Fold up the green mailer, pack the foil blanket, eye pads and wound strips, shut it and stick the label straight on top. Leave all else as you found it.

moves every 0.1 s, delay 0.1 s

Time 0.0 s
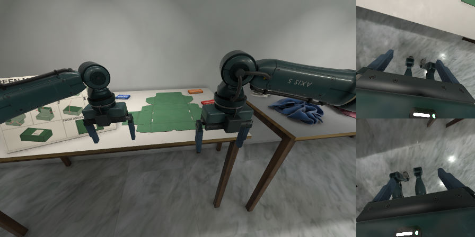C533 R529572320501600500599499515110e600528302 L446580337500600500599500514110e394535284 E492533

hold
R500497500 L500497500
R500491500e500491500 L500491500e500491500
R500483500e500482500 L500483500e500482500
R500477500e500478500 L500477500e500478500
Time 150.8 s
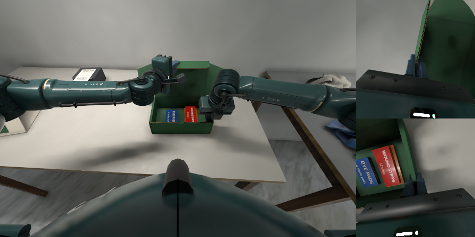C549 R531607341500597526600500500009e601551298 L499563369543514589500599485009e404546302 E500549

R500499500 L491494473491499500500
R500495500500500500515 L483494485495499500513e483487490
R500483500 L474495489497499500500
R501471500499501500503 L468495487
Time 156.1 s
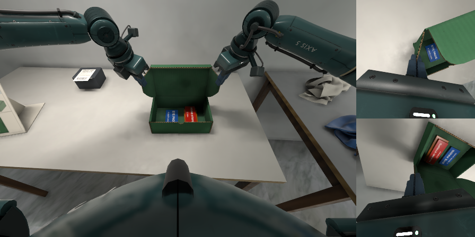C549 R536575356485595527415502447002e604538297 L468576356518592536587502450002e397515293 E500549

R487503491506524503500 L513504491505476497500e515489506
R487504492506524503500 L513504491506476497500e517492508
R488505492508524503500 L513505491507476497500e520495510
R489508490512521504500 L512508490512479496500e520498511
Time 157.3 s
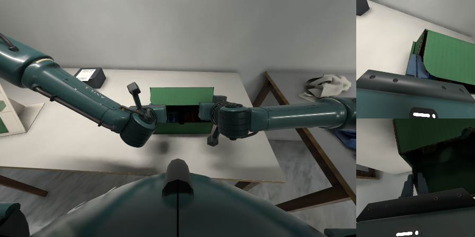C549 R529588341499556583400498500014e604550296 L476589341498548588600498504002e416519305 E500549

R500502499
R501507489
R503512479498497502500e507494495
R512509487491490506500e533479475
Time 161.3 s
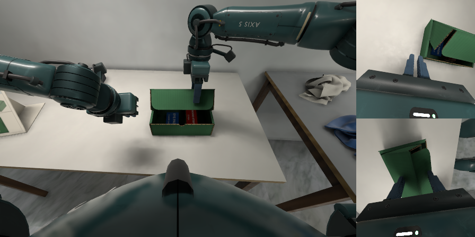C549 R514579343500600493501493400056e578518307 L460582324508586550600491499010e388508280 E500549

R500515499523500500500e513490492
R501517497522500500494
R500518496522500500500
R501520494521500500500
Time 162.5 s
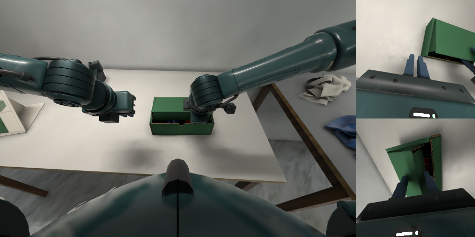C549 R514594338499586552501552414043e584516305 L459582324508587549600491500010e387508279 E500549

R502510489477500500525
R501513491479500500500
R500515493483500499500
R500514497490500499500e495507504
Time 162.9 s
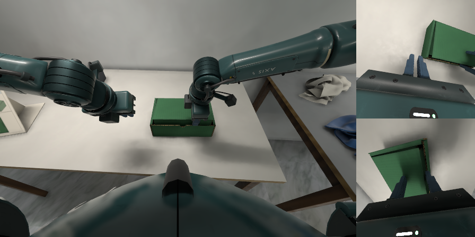C549 R515597333499597523501523403054e585519305 L459582324508587549600491500010e387508279 E500549

R500511500
R501506501
R501503501
hold
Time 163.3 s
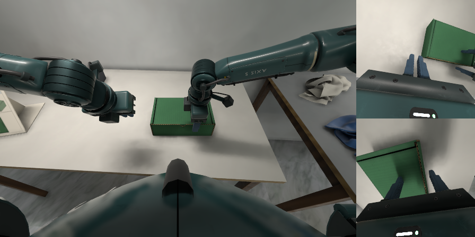C549 R515601332500599515501515401068e584521306 L459582324508587549600491500010e387508279 E500549

hold
R502482498499501500494 L501494523507503498500
R504465495499499500500 L501488545514506497504e496505499
R512467496499490499500 L498485552517507498500e494511500
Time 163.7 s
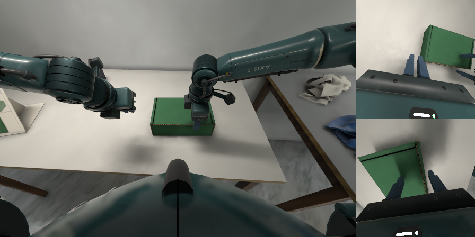C549 R516596332500599514501514401062e584519306 L460580330511583555599490496010e386509279 E500549

R522480497498480497500 L495484552518507500505e492519501
R531490500497471497500 L489484552519506502500e492518500
R536496501497466496505 L485484550519506503500e493512498
R539499501497464496500 L480484548519506506500e495510498
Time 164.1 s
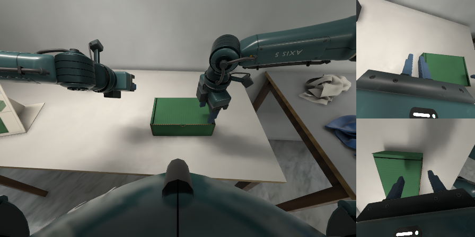C549 R526588331499599511534511407062e594516300 L457574353516566574598493484015e384515279 E500549

R539500500497464496504 L475485546519505508504e495510498
R538499500497463496500 L470487543519505511500
R538499501497463497500 L466488540518505513500
R538499501497463498500 L462492536517504516500
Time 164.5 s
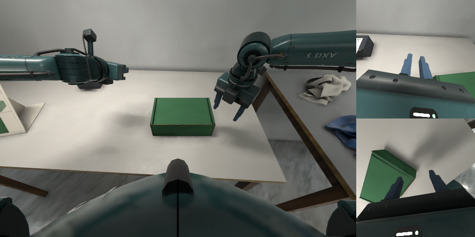C549 R543588331499600506579504438069e606519292 L445567372516546588596513476019e382519279 E500549

R539499501497463498500 L458495532516503519504
R539499501498464498500e518506481 L455498527515503521500
R535499501498466498500e515504483 L453501523513503523500
R522500500498478498500e508501490 L452506518510503525500
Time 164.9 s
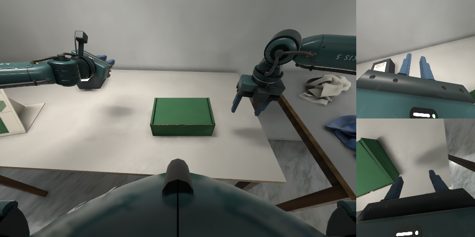C549 R560587332499600501599501488069e616523283 L427566386510528595586545477023e379525277 E500549

L451509514508503526500
L451512510507503526500
L451515506505502527500
L452518502502502528500
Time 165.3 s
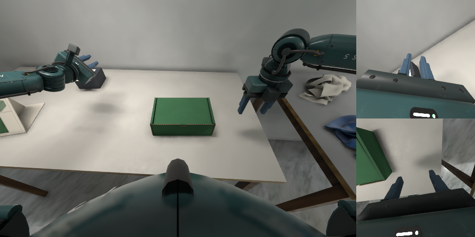C549 R563587332500600500600500501069e618523281 L406570391506520598561577481023e376531273 E500549

L453519500500502527500
L454521497499502526500
L457522494498502525500
L461520492497501522500
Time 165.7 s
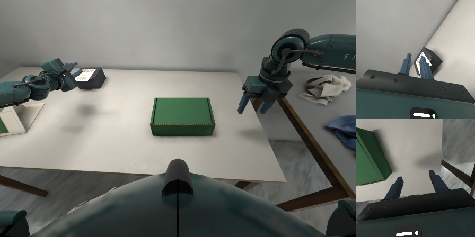C549 R563587332500600500600500501069e618523281 L385579391501522598524595479023e373536270 E500549

L467517493496501518500
L479511495497501511500e498501498
L490505498499500505500
L497501499
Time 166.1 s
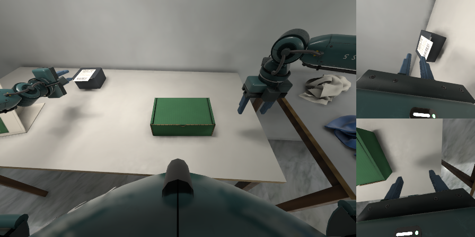C549 R563587332500600500600500501069e618523281 L374585388497526597502597474023e372539267 E500549

hold
L500500500500500500500
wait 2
L501515508
L502530515
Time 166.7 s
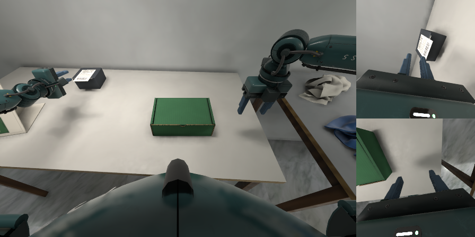C549 R563588332500600500600500501069e618523281 L373586388497526597501597474023e372539267 E500549

R500500500 L503536518
L502530517e516519524
L501518517e515514520
L500506517
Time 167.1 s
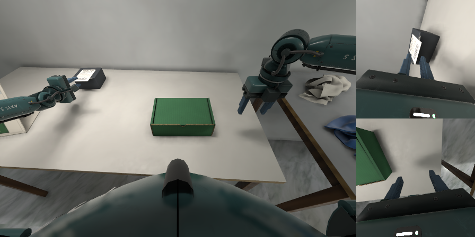C549 R563587332500600500600500501069e618523281 L374599395497526597501597474023e378548276 E500549

L499502517
L499501516
L499500511
hold
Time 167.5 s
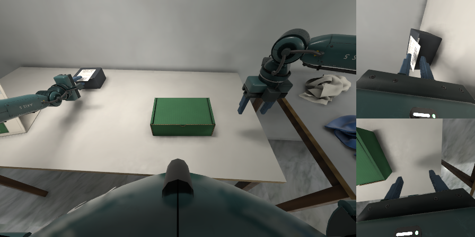C549 R563587332500600500600500501069e618523281 L374600402497526597501597474023e383552283 E500549

hold
L500500500500500500477
hold
hold
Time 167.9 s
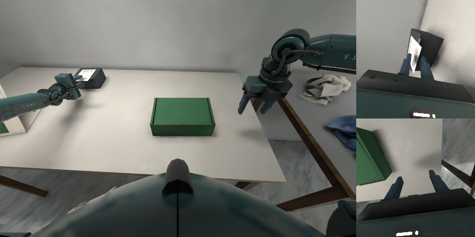C549 R563587332500600500600500500069e618523281 L374600403497526597501597474021e384552284 E500549

hold
hold
hold
L500505499
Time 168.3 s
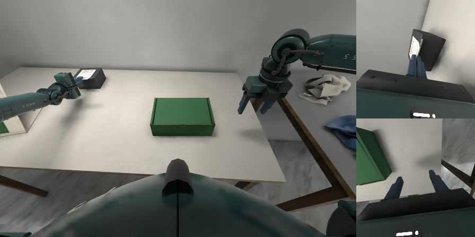C549 R563587332500600500600500501069e618523281 L374599404497524597501597476000e384552284 E500549

L500500498
L500492496
L500481491
L500471487
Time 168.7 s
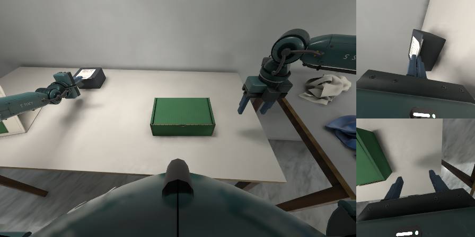C549 R563587332500600500600500501069e618523281 L374598403497525597501597475000e383551282 E500549

L501469488
L501473489
L501483493
L500494497
